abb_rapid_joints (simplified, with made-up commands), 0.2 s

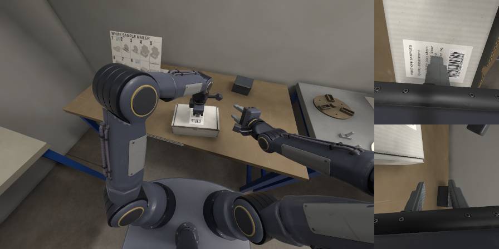R joints -18 -1 -21 139 -34 -23 -78, 455 -181 169, 87 32 -39, 41 0 91, 40. L joints -45 42 -20 86 -8 58 -58, 484 -8 91, 11 0 -99, -99 1 -11, 0. Torso joints 390. Base. Head 6 54. Camera 43 6 614, 58 6 -81, 10 -99 0
T_ROB_R: MoveAbsJ [-17.6,-1.4,-21.3,139.3,-34.4,-22.7,-78.4], v10, fine, tool0;
T_ROB_R: g_MoveTo 40.3;
T_ROB_L: MoveAbsJ [-44.9,41.8,-20.0,86.2,-8.2,58.2,-57.9], v10, fine, tool0;
T_ROB_L: g_MoveTo 0.0;
Set_torso [390.0];
Set_base [0.0,0.0,0.0];
Set_head [5.7,54.5];

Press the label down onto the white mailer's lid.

T_ROB_R: MoveAbsJ [-17.6,-1.3,-21.3,139.2,-34.4,-22.7,-78.4], v10, fine, tool0;
T_ROB_L: MoveAbsJ [-44.8,42.0,-20.0,86.3,-8.2,58.3,-57.9], v10, fine, tool0;
T_ROB_L: g_MoveTo 0.2;
Set_base [-0.1,0.0,0.0];
